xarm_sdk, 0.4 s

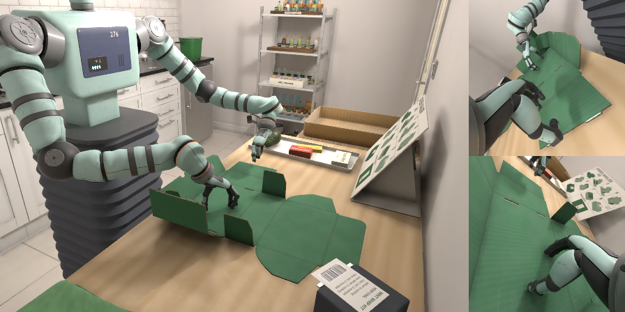R 468 -36 17, -2 -4 -100, 67 74 -5, 62, tips 13 3 104, 17 76 105, 3 79 105. L 458 260 38, 1 -11 -99, -15 98 -11, 28, tips 13 -11 90, 13 -67 92, 5 -36 63. Base. Camera 855 -722 528, -40 82 -41, 89 45 2
right.set_servo_cartesian([468.0, -35.7, 16.5, -177.4, 0.4, 137.9])
right.set_gripper_position(653)
right.move_thumb(12.6, 2.7, 104.3)
right.move_index(17.2, 75.7, 105.5)
right.move_middle(3.3, 78.7, 105.0)
left.set_servo_cartesian([457.5, 259.8, 37.6, -173.9, -0.2, -171.3])
left.set_gripper_position(299)
left.move_thumb(13.4, -10.9, 90.5)
left.move_index(13.2, -67.3, 91.5)
left.move_middle(5.3, -36.3, 62.7)
base.move(0.0, 0.0, 0.0)

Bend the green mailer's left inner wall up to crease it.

right.set_servo_cartesian([467.9, -35.9, 9.1, -176.0, 0.2, 138.0])
right.set_gripper_position(706)
right.move_thumb(12.6, 2.8, 104.3)
right.move_index(18.2, 75.8, 105.5)
right.move_middle(3.5, 87.4, 106.1)
left.set_servo_cartesian([454.7, 264.2, 21.3, -173.9, -0.3, -172.3])
left.set_gripper_position(300)
left.move_thumb(13.5, -10.9, 90.4)
left.move_index(13.4, -66.7, 91.7)
left.move_middle(5.8, -36.3, 62.3)
base.move(0.0, -0.1, 0.0)
